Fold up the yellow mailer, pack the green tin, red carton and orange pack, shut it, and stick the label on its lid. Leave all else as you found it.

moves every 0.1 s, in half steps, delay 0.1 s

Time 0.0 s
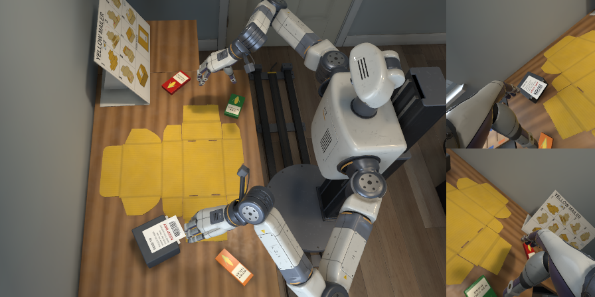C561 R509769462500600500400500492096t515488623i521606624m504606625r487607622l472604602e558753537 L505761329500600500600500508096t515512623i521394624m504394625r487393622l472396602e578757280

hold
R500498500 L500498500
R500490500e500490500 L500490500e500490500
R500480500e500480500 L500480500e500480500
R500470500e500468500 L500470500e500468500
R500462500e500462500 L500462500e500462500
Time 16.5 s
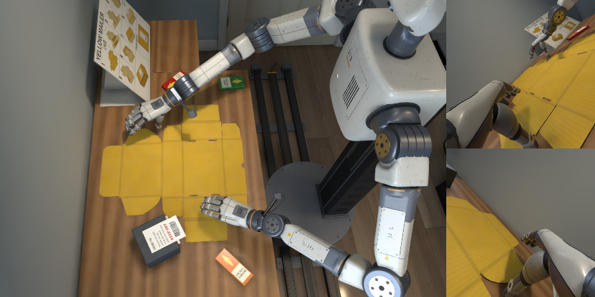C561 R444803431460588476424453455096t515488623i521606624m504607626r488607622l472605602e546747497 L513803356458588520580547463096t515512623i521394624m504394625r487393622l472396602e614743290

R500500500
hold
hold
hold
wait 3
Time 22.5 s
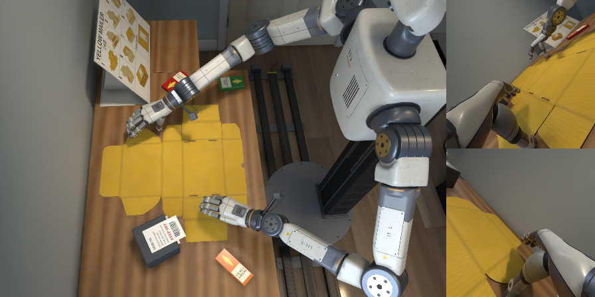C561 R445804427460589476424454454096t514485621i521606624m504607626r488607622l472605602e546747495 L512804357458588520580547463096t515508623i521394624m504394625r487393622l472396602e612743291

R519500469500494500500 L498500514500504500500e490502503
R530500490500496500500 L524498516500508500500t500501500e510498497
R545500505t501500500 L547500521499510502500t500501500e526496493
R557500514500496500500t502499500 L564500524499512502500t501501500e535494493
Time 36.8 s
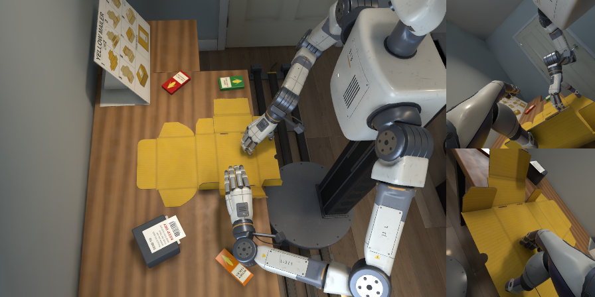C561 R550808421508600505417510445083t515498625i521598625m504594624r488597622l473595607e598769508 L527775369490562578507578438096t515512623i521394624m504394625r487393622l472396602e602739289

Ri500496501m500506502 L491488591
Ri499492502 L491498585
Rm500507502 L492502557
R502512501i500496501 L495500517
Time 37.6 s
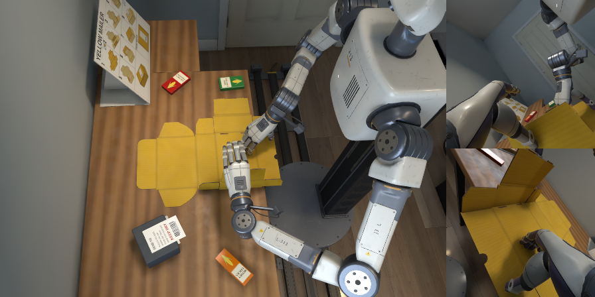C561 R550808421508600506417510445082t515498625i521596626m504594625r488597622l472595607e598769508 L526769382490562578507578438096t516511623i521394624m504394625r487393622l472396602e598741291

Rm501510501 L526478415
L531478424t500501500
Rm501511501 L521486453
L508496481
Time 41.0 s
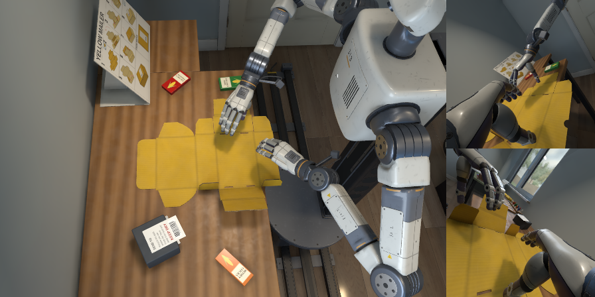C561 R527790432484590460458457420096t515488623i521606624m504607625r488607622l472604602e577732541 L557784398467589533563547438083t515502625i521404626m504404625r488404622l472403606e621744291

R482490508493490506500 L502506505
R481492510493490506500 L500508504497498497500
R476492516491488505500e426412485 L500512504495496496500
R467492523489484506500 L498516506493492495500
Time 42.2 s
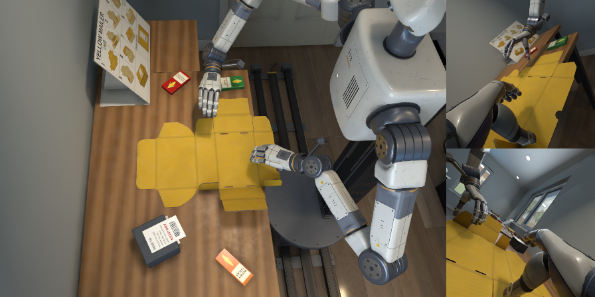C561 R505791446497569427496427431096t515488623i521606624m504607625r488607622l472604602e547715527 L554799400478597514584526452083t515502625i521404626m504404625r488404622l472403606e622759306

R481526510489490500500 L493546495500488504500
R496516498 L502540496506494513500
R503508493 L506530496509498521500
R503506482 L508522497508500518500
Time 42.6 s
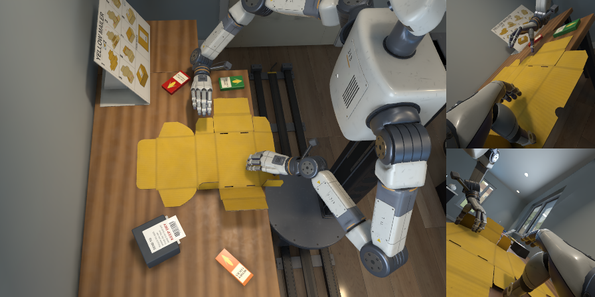C561 R500797449505561421502421439096t515488623i521606624m504607625r488607622l472604602e543726516 L552809398476596511588526461084t515502625i521404626m504404625r488404622l472403606e626762311

R503504465 L505514498504502510500
R504502454 L500512500500500500500
R499500454 L494508500497500492500t502501500
R495496465 L488506502490500477500m500502501
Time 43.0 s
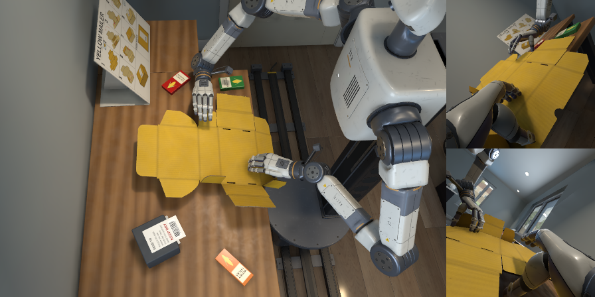C561 R502798443504562421502421438096t515488623i521606624m504607625r488607622l472604602e542726515 L553811398468594514586534462083t514501625i521404626m504402625r488404622l472403606e632761311

R488488476 L483504504480500453500t502501500e403520510
R487480480 L484502507476500443500m500502501e388524526
R487472480 L491500505476502447500e402520534
R493468469 L499502502483502463500m500500501
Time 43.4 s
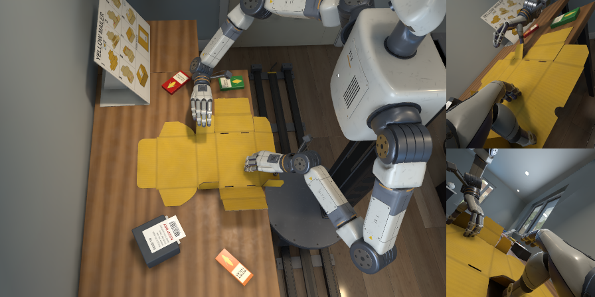C561 R500796437504562421502421438096t515487622i521606624m504607625r488607622l472604602e541725513 L551810399494600502592506460085t516504624i521404626m504405625r488404622l472403606e616765314

R500472452t500502501 L504508500491502479500
R501484438 L507512499t499499500m501499501
R504500431t500503501e484504470 L507514499499502493500
R504518432t500503500 Li501502500
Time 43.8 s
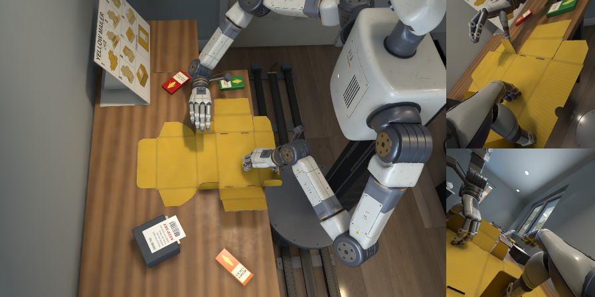C561 R499790428504562421502421438096t516486622i521606624m504607625r488607622l472604602e539723512 L551809399508600496591491460084t516503625i521403625m503404625r488404622l472403606e608767318

R504536443t499503500 Lm502500502
R504540458t499504500
R502530479t500504501 Lm502499502
Rt500503501 L507514499
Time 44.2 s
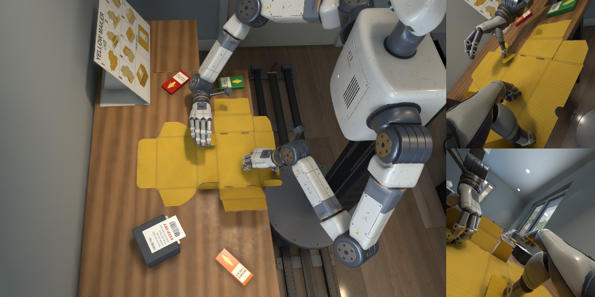C561 R500796416504562421502421438096t515489623i521606624m504607625r488607622l472604602e537728504 L551809399508600496591491460083t515502625i521404625m503405625r488404622l472403606e608767318

R498496506 Lm502499502
R496474520 Li499500500
R495452545 Lm502499502
R495446571t501500500
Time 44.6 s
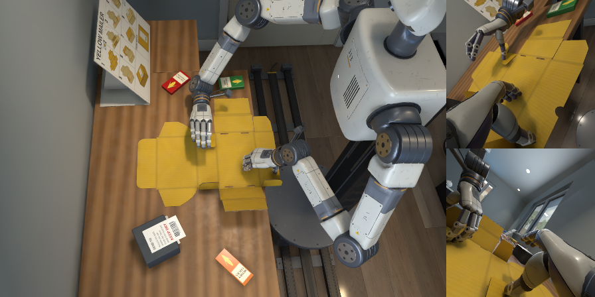C561 R500795416504562421502421438096t515493624i521606624m504607625r488607622l472604602e537727505 L551809399508600496591491460083t515502625i521405625m504405625r488404622l472403606e608766318

R497462592t500497500
R507480604t500495500e522468557 Lm502498502
R522492610e529472557
R527498587
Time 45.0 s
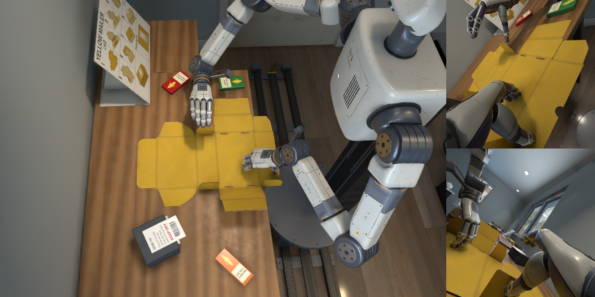C561 R501787434504562421502421438096t515490624i521606624m504607625r488607622l472604602e541719518 L551808399508600496591491460083t515502625i521405625m504404625r488404622l472403606e608767318

R515500543
R503502510
hold
hold
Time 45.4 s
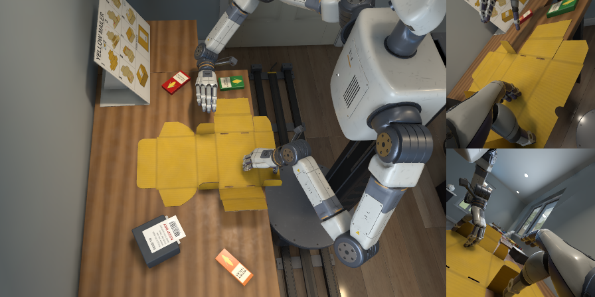C561 R504786446504562421502421438096t515488623i521606624m504607625r488607622l472604602e544716524 L551808399508600496591491460083t515502625i521405625m504404625r488404622l472403606e608766318

hold
hold
hold
hold
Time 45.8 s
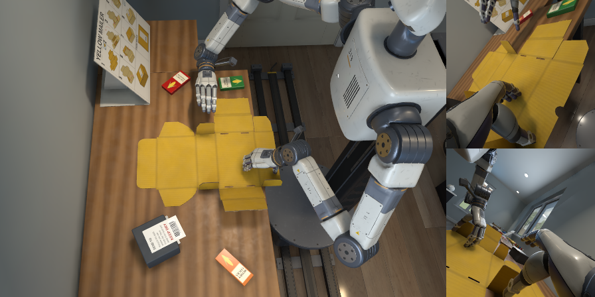C561 R504786445504562421502421438096t515488623i521606624m504607625r488607622l472604602e544716524 L551808399508600496591491460083t515502625i521405625m504404625r488404622l472403606e608766318

hold
R497502501 Lm502497502
hold
hold
Lm502497501
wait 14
R507500503500502500500
R556502521500512500500
R610504538500524500500
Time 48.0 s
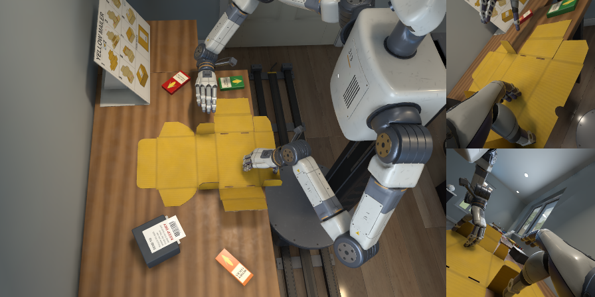C561 R505787446504562421502421438096t515488623i521606624m504607625r488607622l472604602e545716524 L551808399508600496591491460083t515502625i521405625m504404625r488404622l472403606e608766318

R633508545500528500500
R627508538499526502500e597488574 Lm501496501
R607514528500522500500e577490550
R593518520500516500500
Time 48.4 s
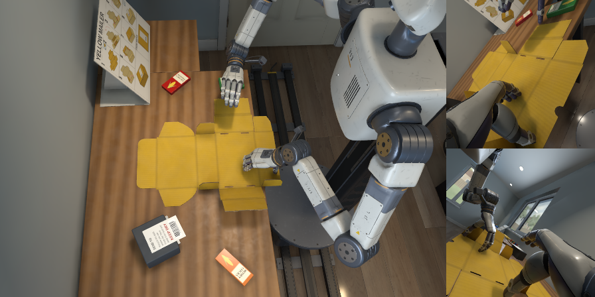C561 R528788453489562422491421439096t515488623i521606624m504607625r488607622l472604602e564713542 L551808399508600496591491460083t515502625i521405625m504404625r488404622l472403606e608766318

R578522514498512499500
R565530511498508499500
R549556502
R538580492 L504514500
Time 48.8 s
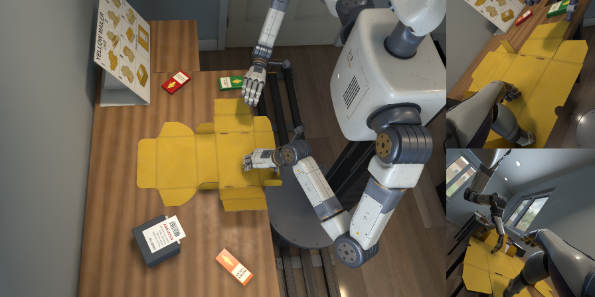C561 R545792457481561423485421440096t515488623i521606624m504607625r488607622l472604602e574714547 L551808399508600496591491460083t515502625i521405625m504403625r488404622l472403606e608767318

R527576476 Lm502498502
R518558466
R509530450e479536472
R504506441
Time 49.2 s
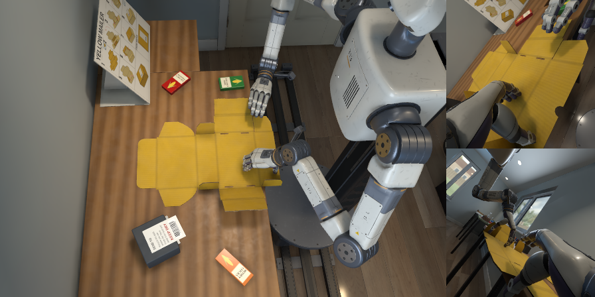C561 R552806453481561423485421441096t515488623i521606624m504607625r488607622l472604602e571726541 L551808399508600496591491460083t515502625i521405625m504404625r488404622l472403606e608767318

R502474453
R502450475
R499436482
R496436479
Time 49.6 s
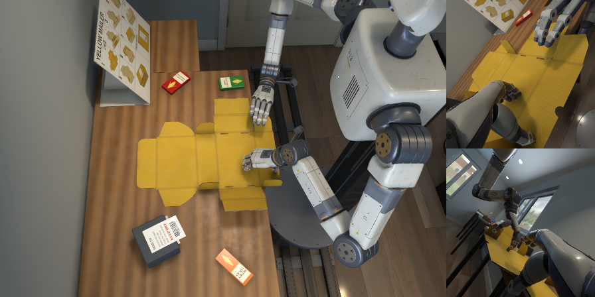C561 R553803444481562424485421440096t514486622i521606624m504607625r488607622l472604602e570726540 L551808399508600496591491460083t515502625i521405625m504404625r488404622l472403606e608767318

R498446469t501502501
R499460454 Lm502497501
R502476442t501502501e484512487
R503490434e477526476
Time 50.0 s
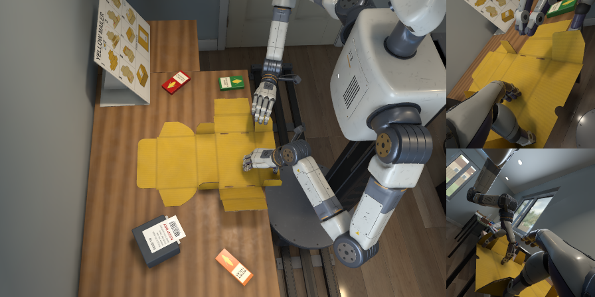C561 R553792437481562424485421440096t515488623i521606624m504607625r488607622l472604602e571722543 L551808399508600496591491460083t515502625i521405625m504404625r488404622l472403606e608767318

R504508432e478540469
R504522437e480548464
R502536451t501503500 Lm502498502
R502542468
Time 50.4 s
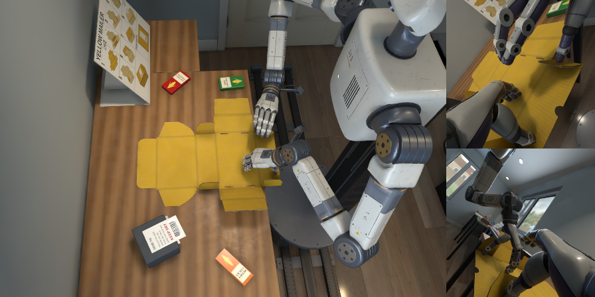C561 R554792424481562424485421440096t515487623i521606624m504607625r488607622l472604602e567729537 L551808399508600496591491460083t515502625i521405625m504404625r488404622l472403606e608767318

R500530485
R499508497
R497480512t500499500
R496458526t500498500
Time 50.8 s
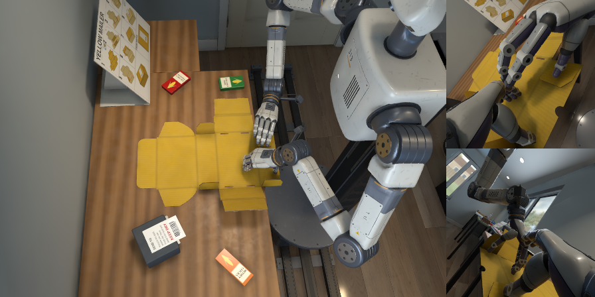C561 R554797420481562424485421440096t516492623i521606624m504607625r488607622l472604602e565734533 L551808399508600496591491460083t515502625i521405625m504404625r488404622l472403606e608767318

R493450555t499498500
R494456579t499497500
R491466596
R491474596e535432542
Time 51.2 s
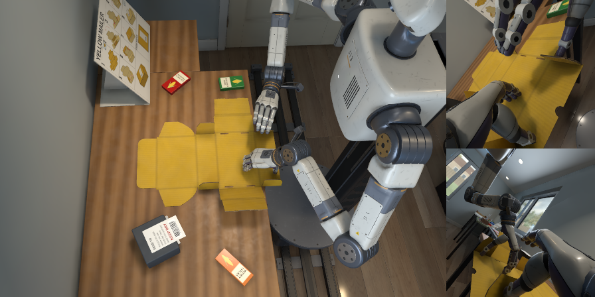C561 R553788430481562424485421440096t515489623i521606624m504607625r488607622l472604602e570724541 L551808399508600496591491460083t515502625i521405625m504404625r488404622l472403606e608767318

R493486564
hold
hold
hold
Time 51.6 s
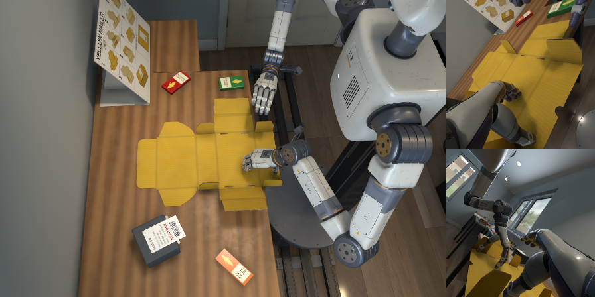C561 R552785443481562423485421440096t515487623i521606624m504607625r488607622l472604602e575714547 L551808399508600496591491460083t515502625i521405625m504404625r488404622l472403606e608767318

Lm502497501
hold
hold
hold
hold
hold
Lm502498501
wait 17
Lm501498502
hold
hold
hold
Lm502498502
hold
hold
hold
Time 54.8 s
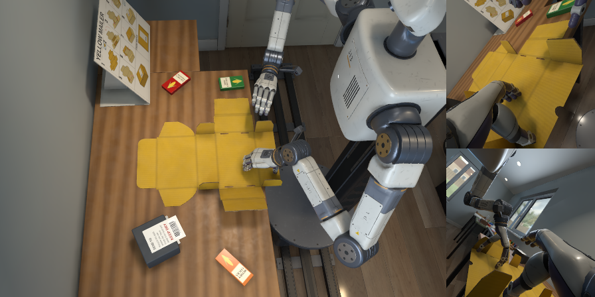C561 R552785443481562423485421440096t515487623i521606624m504607625r488607622l472604602e575714547 L551808399508600496591491460083t515502625i521405625m504404625r488404622l472403606e608767318

Lm502498501
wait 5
Ri498500500m500492500r500497500
Ri497500500m500465493r500475500l501490505 Lm502498501
Ri495499500m502444471r501445484l504461505
Ri495499500m502449455r502440458l507438484
Rm504472462r502461447l506447458
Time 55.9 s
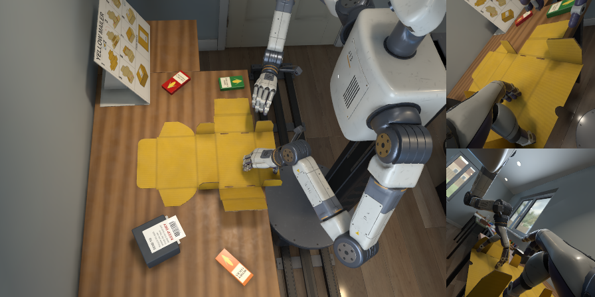C561 R552785443481562423485421440081t515487623i517606624m503559609r488565615l474579610e575714547 L551808399508600496591491460083t515502625i521405625m504404625r488404622l472403606e608767318

Rm502492477r501487461l503473455
Rm500498493r501499483l500496472
Rm500500495l500501492
R489500506504500495500t500508502i500496502r500500498l501501496 L506506500t500493500i500508500m501507501r500507500l501506502
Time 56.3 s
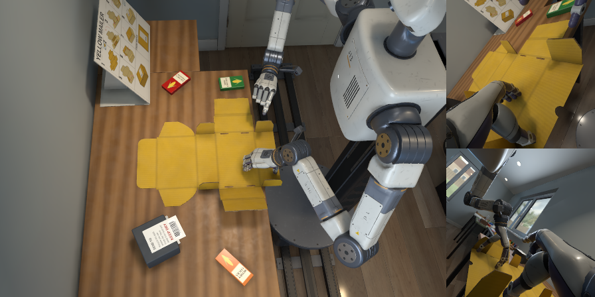C561 R552785443481562423485421440072t515487623i515606624m506543577r490540567l478538562e575714547 L551808399508600496591491460083t515502625i521405625m504404625r488404622l472403606e608767318

R448498527514496482500t500505501r500500499 L508478501500502496500t500489500i500512500m500512500r500512500l501511503
R408496547524494469500t500506501i500496501m500500499 L512452507504504502500t500489500i500512500m500512500r500512500
R390498553528498462500t500504501i500494502e478454500 L524448516511506520500t500489500i500512500m499512500r500512500l500514501
R396500544525502460500t500512502i500487502m500500497r500500498l500501498e473468493 L541470525520510536500t500490500i500512500m500512500r500512500l500513500
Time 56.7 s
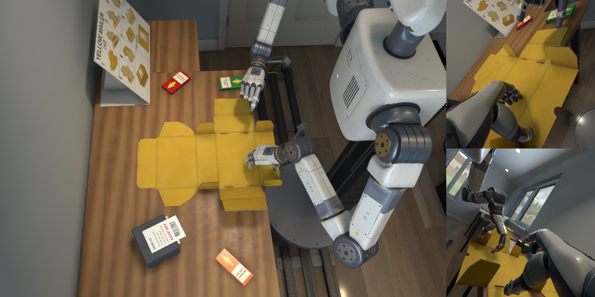C561 R540785450493572431476432431064t515494624i515601625m506544575r490540566l479539560e573709548 L553802400506600497591494459061t515492625i521417625m504415625r488415622l473413609e608767317

R408500534520504461500t500505501i500494501m500500499r500500499l500500499e463478485 L556486533525512549500t500490500i500512500m500512500r500512500l500512500
R419500525515506463500t500511501i500490501m500500498r500500498l500501498e460482482 L559490537529512557500t500491500i500505500m500506500r500505500l500505500
R430502517510510465500t500495499i500507499m500500502r500500501l500500501e464492481 L552494536528510554500t500496500i500504500m500506500r500505500l500503500
R441504508504512469500i500506499e469500481 L543500532526508547500t500497500e612482511
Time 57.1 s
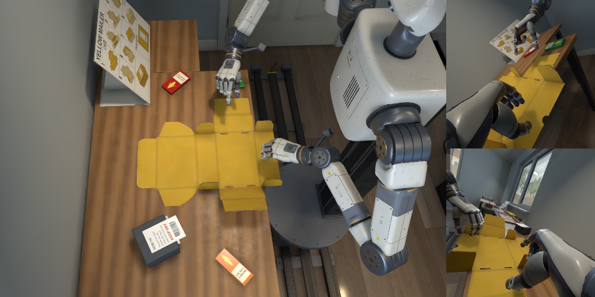C561 R522785457512580441457450424049t515503626i515590627m506544573r490540564l479539558e566704545 L562798407471594516583533455038t515480625i521428625m504427626r488427622l473426609e625763312

R449506503502514473500r500500502e473506482 L534504529524504542500t500499500i500501500m500501500e605486528
R457508500500516474500 L529508525520502536500t500491498i500505499m500502499e586488533
R463510496500516474500 L523512522518502531500t500497500i501500500m500501500e544496524
R464514492498518473500 L519516523518502531500m500501500e493508506
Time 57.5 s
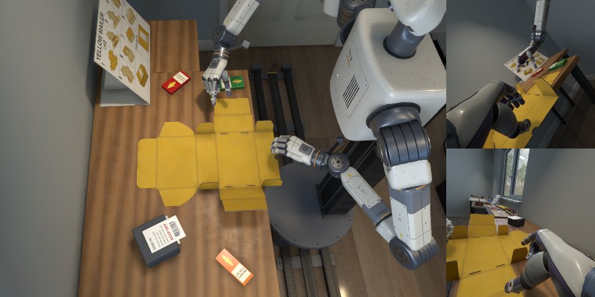C561 R512786458522576440441461429059t515497625i515597626m506544575r490540566l479539560e560704541 L567799413447579530568561460029t515475624i521432625m504430625r488430622l473428609e646760316

R457520489498524469500 L517524526522502537500e449522499
R455528484495532464500 L518530529528500544500t500501500i500499500
R455536478493538458500 L518534529527502541500
R462540472491542458500 L514538525521502534500
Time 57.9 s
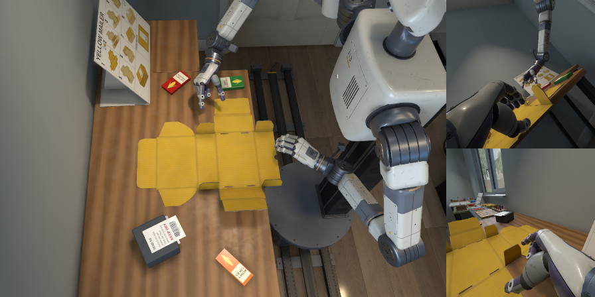C561 R504791454528569433421477443059t515496625i515597626m506544575r490540566l479539560e554707536 L571803419428556541549583472031t515476624i521430625m504430625r488430622l473428609e640764318

R469544464489548459500 L500550515513502522500
R480542459488550461500 L486556507506502511500
R490530472493532475500 L487538501
R498512488497514490500
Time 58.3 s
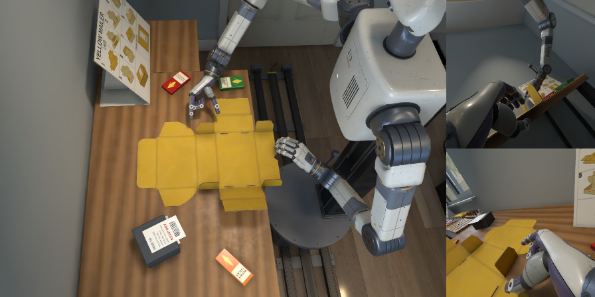C561 R498799447522555419404499473059t515496625i515597626m506544575r490540566l479539560e552716532 L570813422422542546536591478031t515476624i521430625m504430625r488430622l473428609e631770326

L500502500
R502498501
hold
hold
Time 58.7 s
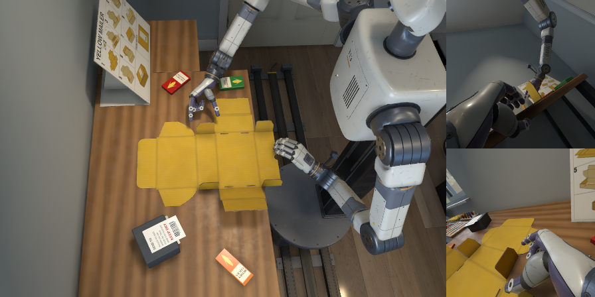C561 R498799446521554418403501476059t515496625i515597626m506544575r490540566l479539560e553718532 L570813422422542546536591478031t515476624i521430625m504430625r488430622l473428609e630770327

hold
R500500500 L503500499
hold
L502500501
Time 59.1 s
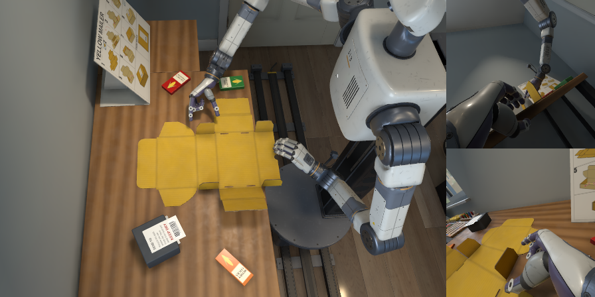C561 R498799446521554419403501476059t515496625i515597626m506544575r490540566l479539560e553718532 L570813422422542546536591478031t515476624i521430625m504430625r488430622l473428609e630770326

hold
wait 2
R499502497 L475500498t500495500i500504500m500505500r500505500l500505500
R498502495 L454500496
R496504494 L452500496i500504500m500505500r500505500l500505500
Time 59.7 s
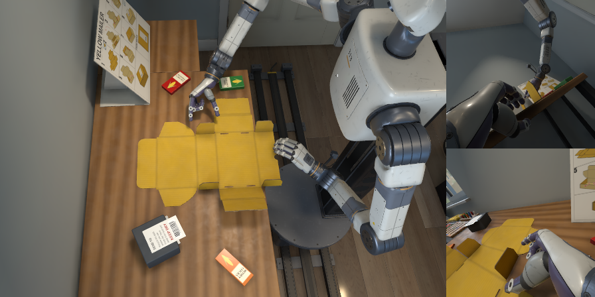C561 R497799446521554419403501476059t515496625i515597626m506544575r490540566l479539560e552718532 L568813422422542546536591478030t515475624i521431625m504431625r488431622l473428609e629771327

R499504493 L467500497t500496500i500505500m500505500r500505500l500505500
R500504494 L483500500t500496500m500505500r500505500l500505500
R500504494 L494500500t500496500i500505500m500505500r500505500l500505500
R498504495 Lt500496500i500505500m500505500r500505500l500505500
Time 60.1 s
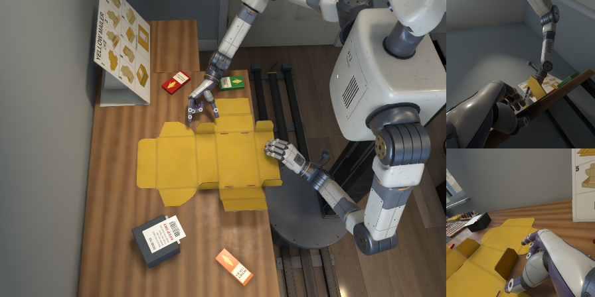C561 R497800445521554419403501476059t515496625i515597626m506544575r490540566l479539560e552719531 L561813421422542546536591478017t515470624i521437625m504438626r488438622l472436609e625771327

R498504495 Lt500496500i500505500m500505500r500505500l500505500
R498504495 Lt500496500i500505500m500505500r500506500l500505500
R498504495 L500498500501500498500t500496500i500505500m500501500r500506500l500505500
R498504495 L498496499501500492500t500496500i500505500m500500499r500505500l500505500
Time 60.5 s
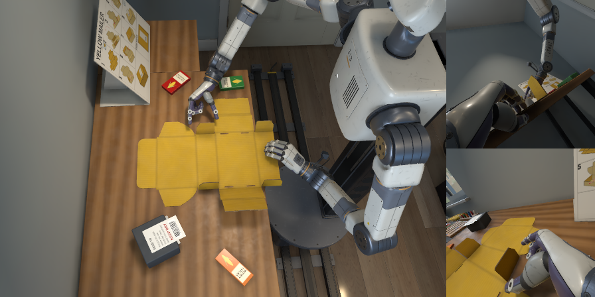C561 R497801443521554419403501476059t515496625i515597626m506544575r490540566l479539560e551720530 L561813421422542546536591478007t515465624i521442625m504443626r488444622l472442609e625771327

R496504494 L496490500501498481500t500499500i500503500m500502499r500501499l500505500
R497504492 L487480499502498462500t501485495i499507497m500506498r500504498
R499504493 L482472497504500448500t503471486i498514493m500510496r501506498e546480478
R500504496 L480470496504500443500t505461479i498519490m501512495r501506497e555482488
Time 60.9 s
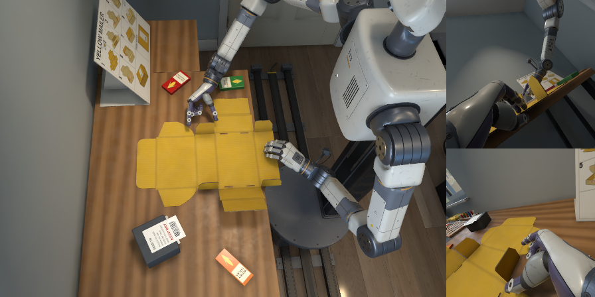C561 R496802442521554419403501476059t515496625i515597626m506544575r490540566l479539560e551721529 L560811421428552546549585479005t515465625i521445626m504444626r487446622l472447609e628770324

R500504496 L481476499503500445500t505466481i499519490m501512494r501507497e565488509
R498504495 L481480499504500452500t504468483i499519491m501513494r501507497e559496524
R497504497 L483486500505500461500e529500518
L481488499503500465500i499520491e481504494
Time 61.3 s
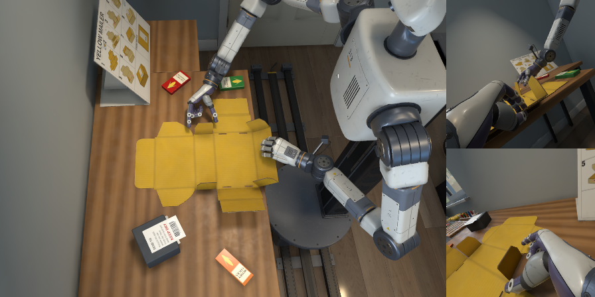C561 R496802441521554419403501476059t515496625i515597626m506544575r490540566l479539560e550721528 L557806421452573548576562482000t516459623i520445625m504444625r487447622l472448609e640767324

R499502497 L479490498502500462500
R498504495 L477490497501500455500
R497504492 L476490497502500447500
R496504494 L473490498502500441500
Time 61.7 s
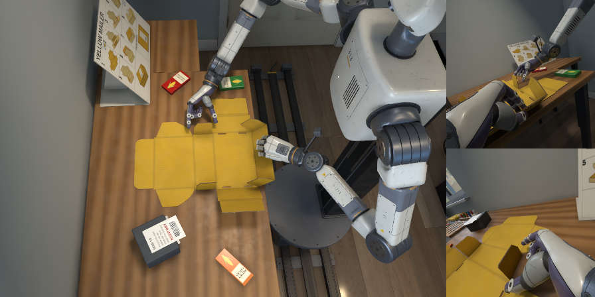C561 R496803440521554419403501476059t515496625i515597626m506544575r490540566l479539560e550722528 L553803421472581551589542483000t516459623i521446625m503446625r487448622l472448609e630768320

R498504495 L471492497501500438500
R498504495 L468494498504502432500e372480485
R498504495 L465498497505502429500
R497504497 L471500497502500441500
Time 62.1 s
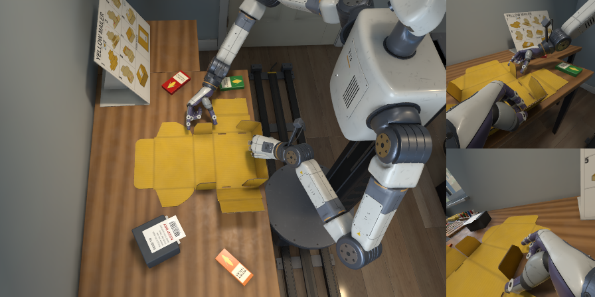C561 R495804439521554419403501476059t515496625i515597626m506544575r490540566l479539560e550723527 L548800420507584553599503484000t516460623i521446625m504446625r487448622l472448609e606765316

R499504497 L481504499500500457500
L493512501501500477500
R501500498 L500520500
L504522502
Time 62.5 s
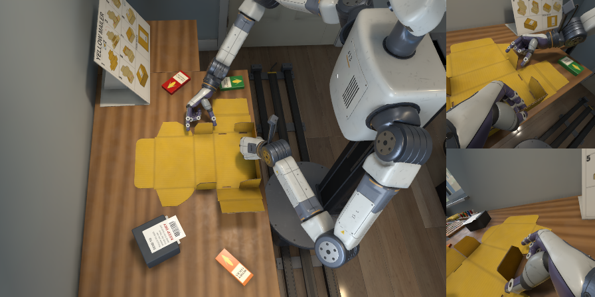C561 R495805438521554419403501476059t515496625i515597626m506544575r490540566l479539560e549723526 L544800420531578555595474483000t516460623i521446625m504446625r487448621l472448609e593762316

hold
Lt504467482i499518491m501509495
hold
L506520500498500495500
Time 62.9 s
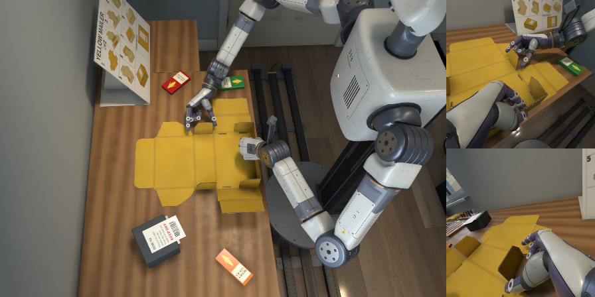C561 R495804438521554419403501476059t515496625i515597626m506544575r490540566l479539560e549724526 L544800420531577555595474483000t517460623i520447625m504447624r488449621l472448609e593762316

hold
hold
R512508492
R526514485
R532510489496500498500 L506520500
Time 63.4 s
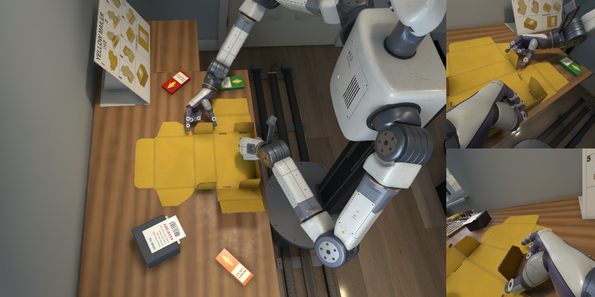C561 R496805438521554419403501476059t515496625i515597626m506544575r490540566l479539560e550724526 L544800420531577555595474483000t516460623i519447624m504447624r488449621l472448609e593762316

R531496498492502499500
R532480500482500497500
R538468498473500493500
R543468496471500492500
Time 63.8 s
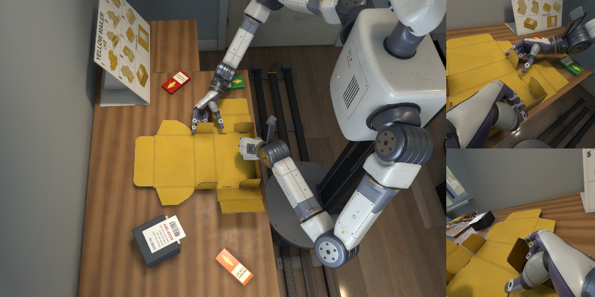C561 R502804436521549415403500476062t515496625i515602624m506544575r490540566l479539560e554727529 L544800420532577555595474483000t516460623i519447624m504447624r488449621l472448609e593762316

R543472494473500491500i501493502
R542478493480498492500i501490502
R536486495484498491500i501488502
R523494496i500488502
